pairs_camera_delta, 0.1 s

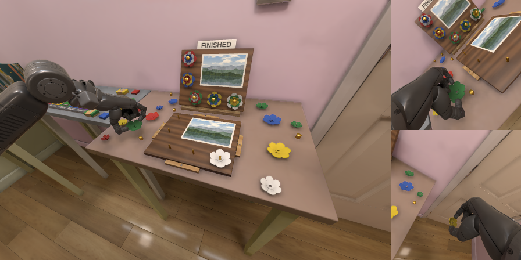R 375 -32 197, 10 74 67, 52 -61 60, 10, tips 15 30 124, 15 66 125, 7 44 70, -10 41 63, -21 40 57. L -204 -12 468, 10 74 67, -59 58 -56, 26, tips 16 -19 106, 16 -76 108, 6 -44 70, -10 -40 62, -22 -39 56. Base. Head 20 26. Camera 1172, -10 -74 -67

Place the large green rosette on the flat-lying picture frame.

R: position x=+0 y=+0 z=+0 rotation rx=+0.0 ry=-0.1 rz=+0.1 grip=-2 thumb thumb_x=+0 thumb_y=+2 thumb_z=-1 index index_x=+0 index_y=-1 index_z=+0 middle middle_x=+0 middle_y=+0 middle_z=+0 ring ring_x=+0 ring_y=+0 ring_z=+0 little little_x=+0 little_y=+0 little_z=+0 | L: position x=+42 y=+6 z=-27 rotation rx=+0.6 ry=+5.2 rz=+4.7 grip=-1 thumb thumb_x=+0 thumb_y=+0 thumb_z=+0 index index_x=+0 index_y=+1 index_z=+0 middle middle_x=+0 middle_y=+0 middle_z=+0 ring ring_x=+0 ring_y=+0 ring_z=+0 little little_x=+0 little_y=+0 little_z=+0 | base forward=+0 left=+0 turn_left=+0.0 | head pan=-0.1 tilt=+0.0
